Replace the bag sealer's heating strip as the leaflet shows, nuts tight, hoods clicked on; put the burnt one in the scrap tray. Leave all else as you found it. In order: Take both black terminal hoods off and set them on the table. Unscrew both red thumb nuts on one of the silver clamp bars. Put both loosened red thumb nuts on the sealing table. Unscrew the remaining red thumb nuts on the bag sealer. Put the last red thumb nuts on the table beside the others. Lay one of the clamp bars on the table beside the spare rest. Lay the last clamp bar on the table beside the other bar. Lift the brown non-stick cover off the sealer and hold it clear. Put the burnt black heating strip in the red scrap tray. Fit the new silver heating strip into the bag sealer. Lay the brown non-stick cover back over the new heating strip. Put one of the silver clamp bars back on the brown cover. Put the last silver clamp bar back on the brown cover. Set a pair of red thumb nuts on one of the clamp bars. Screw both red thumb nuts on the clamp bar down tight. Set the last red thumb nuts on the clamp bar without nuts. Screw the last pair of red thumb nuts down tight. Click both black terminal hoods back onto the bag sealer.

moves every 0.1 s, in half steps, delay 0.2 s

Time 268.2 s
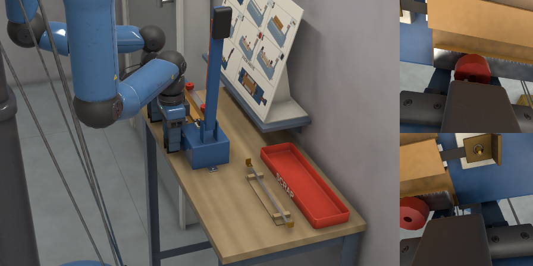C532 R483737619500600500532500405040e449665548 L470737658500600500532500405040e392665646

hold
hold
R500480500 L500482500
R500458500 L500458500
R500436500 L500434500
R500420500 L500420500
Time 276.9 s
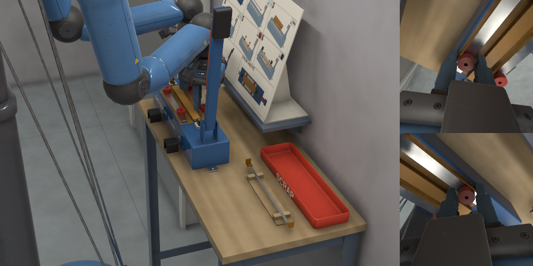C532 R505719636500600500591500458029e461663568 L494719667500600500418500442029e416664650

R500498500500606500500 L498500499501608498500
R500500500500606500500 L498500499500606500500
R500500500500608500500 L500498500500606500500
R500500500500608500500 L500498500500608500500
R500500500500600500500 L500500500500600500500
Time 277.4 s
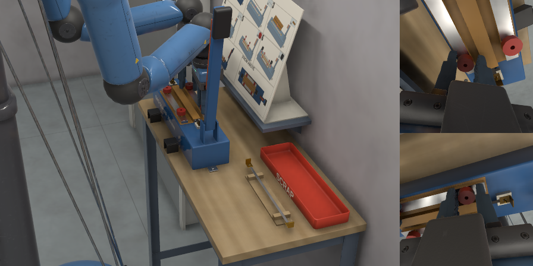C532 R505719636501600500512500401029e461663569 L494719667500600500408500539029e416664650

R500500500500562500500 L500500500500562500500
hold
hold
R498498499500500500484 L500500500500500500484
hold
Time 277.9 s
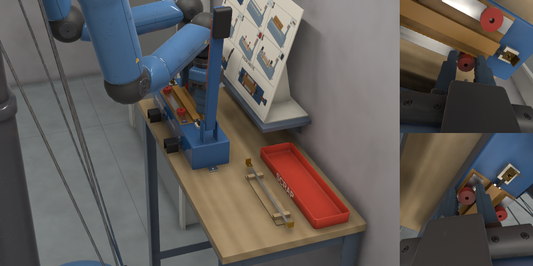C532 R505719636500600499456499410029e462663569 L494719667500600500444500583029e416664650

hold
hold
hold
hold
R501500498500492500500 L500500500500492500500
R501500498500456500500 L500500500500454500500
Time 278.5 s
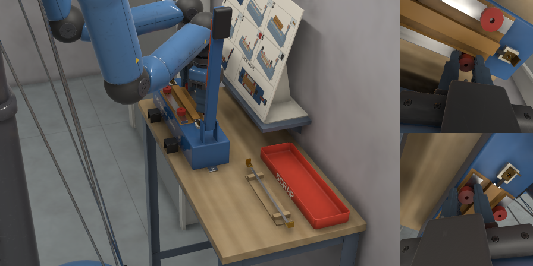C532 R505719636500600499456500410023e461663569 L494719667500600500445500583023e416664650

R501500498500416500500 L500500500500414500500
R500500500500396500500 L500500500500398500500
R500500500500392500500 L500498500500394500500
R500500500500392500500 L500498500500392500500
R500500500500392500500 L500500500500392500500
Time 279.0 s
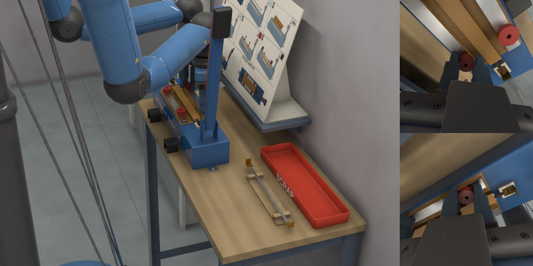C532 R505719636501600500507500400023e461663569 L494719667500600500410500543023e416664650

R500500500500392500500 L500500500500394500500
R500500500500394500500 L498498499500394500500
R500500500500394500500 L498500499500392500500
R500500500500392500500 L498500499500392500500
R500500500500392500500 L498500499500392500500
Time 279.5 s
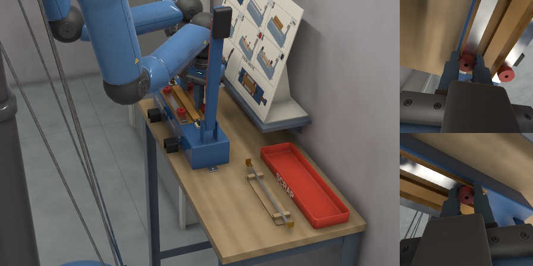C532 R505719636501600500589500454023e461663569 L494719667500600500416500446023e416664650

R500500500500392500500 L498498499500394500500
R500500500500392500500 L498500499500394500500
R500500500500394500500 L498500499500392500500
R500500500500394500500 L498500499500392500500
R500500500500392500500 L498498499500394500500
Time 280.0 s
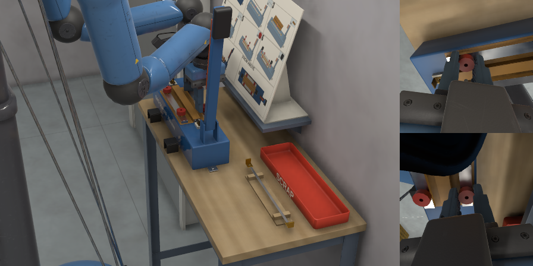C532 R505719636500600501586500552023e461663568 L494719667500600500502500400023e416664650

R498500499500392500500 L498500499500394500500
R498500499500400500510 L498500499500400500510
R498500499500438500506 L498500499500438500506
L498500499500478500500
hold
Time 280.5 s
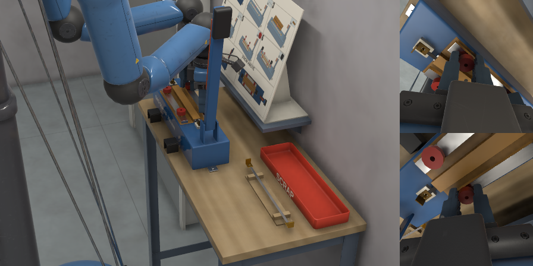C532 R505719636500600500512500599023e461663569 L494719667500600500580500440023e416664650

R498500499500500500500
hold
hold
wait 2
R500500500500546500500 L500498500500546500500
R500500500500590500500 L500498500500590500500
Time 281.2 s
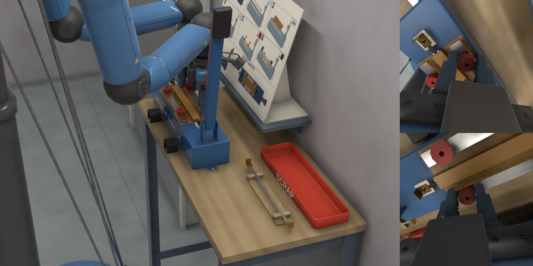C532 R505719636499600500494500600029e461663569 L494719667500600500590500456029e416664650

R500500500500606500500 L500500500500606500500
R500498500500608500500 L500500500500606500500
R500498500500606500500 L500500500500606500500
R500500500500606500500 L500500500500608500500
R500500500500608500500 L500500500500608500500
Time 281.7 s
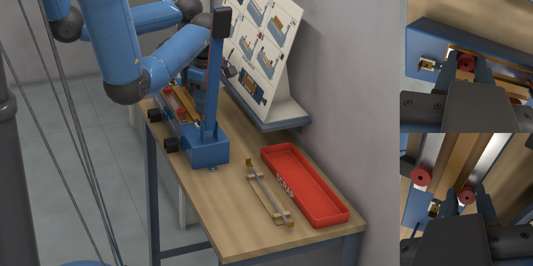C532 R505719636500600501563499578029e461663568 L494719667500600500536500407029e416664650

R500500500499608502500 L500498500500608500500
R500500500499606502500 L500498500500606500500
R500500500500606500500 L500500500500606500500
R500500500500608500500 L500500500502608501500
R500498500500608500500 L500500500500608500500
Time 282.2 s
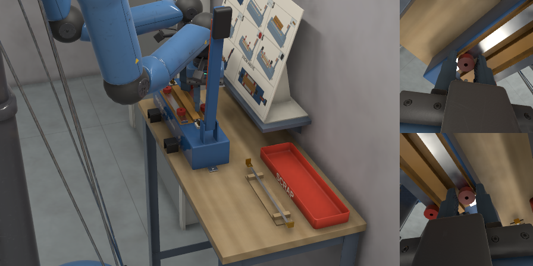C532 R505719636500600500599500487029e461663569 L494719667500600500440500420029e416664650

R500498500500608500500 L499500497500608500500
R498500499500606500500 L498498499500606500500
R498500499500606500500 L500498500500606500500
R500500500500606500500 L500500500500606500500
R500500500500606500500 L500500500500606500500
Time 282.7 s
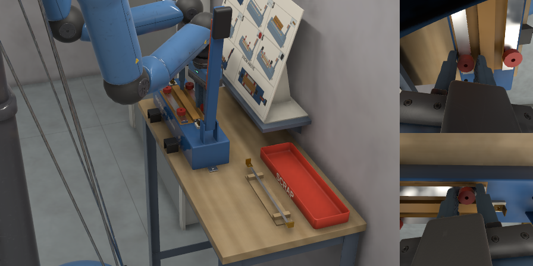C532 R505719636500600500541500409029e461663569 L494719667500600500400500510029e416664650

R501500498500600500500 L500500500500600500500
R500498500500562500500 L500500500500562500500
R500498500500522500500 L498500499500522500500
hold
R500500500500500500484 L500498500500500500484
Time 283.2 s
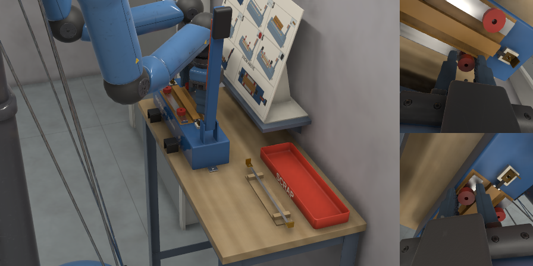C532 R505719636500600500457500410029e461663569 L494719667500600500443500582029e417664650

hold
L500500500
hold
hold
hold
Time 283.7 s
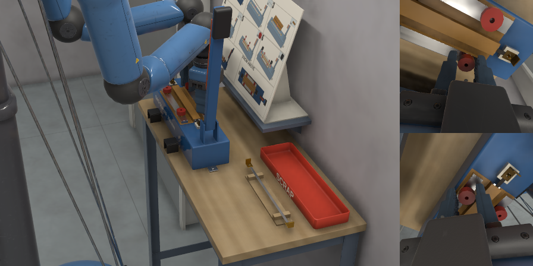C532 R505719636500600500455500411029e462663569 L494719667500600500445500583029e416664650

hold
hold
R498500499500492500500 L500498500500492500500
R498500499500454500500 L500498500500454500500
R498500499500414500500 L500498500501414498500
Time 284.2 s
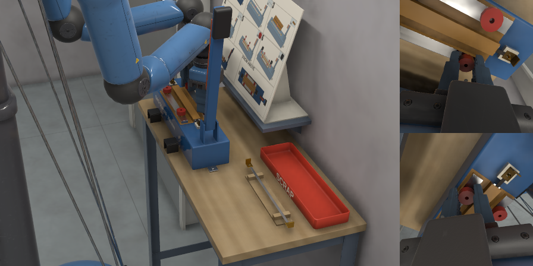C532 R505719636500600500455500411023e462663569 L494719667499600500445500583023e416664650

R498500499500398500500 L500498500501398498500
R498500499500394500500 L500498500500394500500
R498500499500392500500 L500498500500392500500
R498500499500392500500 L500498500500392500500
R498500499500394500500 L500498500500394500500
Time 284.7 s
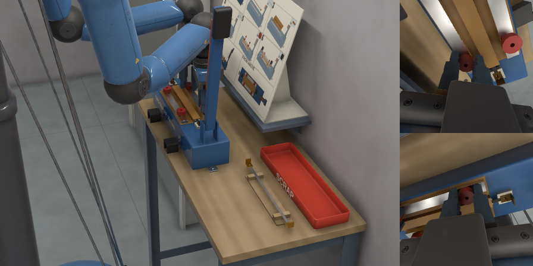C532 R505719636500600500517500402023e461663569 L494719667500600500406500534023e416664650

R498500499500394500500 L500498500500394500500
R498500499500392500500 L500498500500392500500
R499500497500392500500 L498498499500392500500
R499500497500394500500 L498498499500394500500
R499500497500394500500 L498498499500394500500
